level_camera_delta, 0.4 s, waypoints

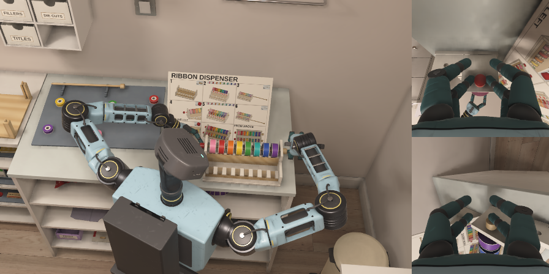R 384 1441 1146, 4 81 59, -6 59 -81, 29, tips 19 -23 131, 19 23 131, -19 23 131, -19 -22 131. L -5 1468 1157, 62 79 -4, 7 0 100, 30, tips 19 23 131, 19 -23 131, -19 -18 133, -19 17 133. Base. Camera 1544, 2 77 64, 100 -2 0

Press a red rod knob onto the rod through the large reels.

R500500500500500500513t500491500i500508500m500509501r500492500 L498501500500500500499t500500500i500500500m500505499r500494499 B500499500
